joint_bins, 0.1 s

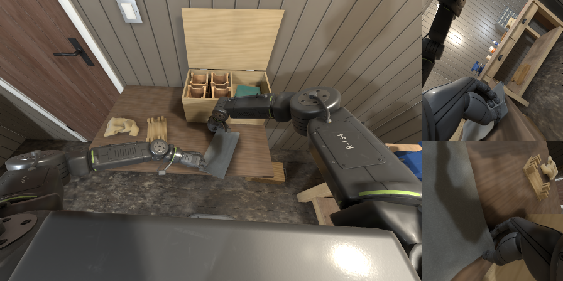R joints 83 9 -118 69 79 -43 -29, 575 -16 24, 34 -45 -83, 3 89 -46, 18, tips 13 26 105, 21 56 106, 7 56 106, -8 34 52, -18 33 48. L joints 47 53 -89 106 130 -28 -104, 358 57 21, 13 -45 -88, 23 88 -42, 9, tips 13 -30 104, 21 -50 106, 6 -52 105, -9 -34 52, -18 -34 47. Torso joints 757. Base. Head 3 57. Camera 124 5 613, 54 3 -84, 5 -100 0

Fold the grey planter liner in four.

128 128 128 128 128 128 128 137 128 129 128 128 128 128 127 132 128 128 128 129 128 128 128 128 128 128 128 128 128 128 83 128 127 128 128 128 128 128 129 128 128 128 129 128 128 128 128 128 128 128 128 128
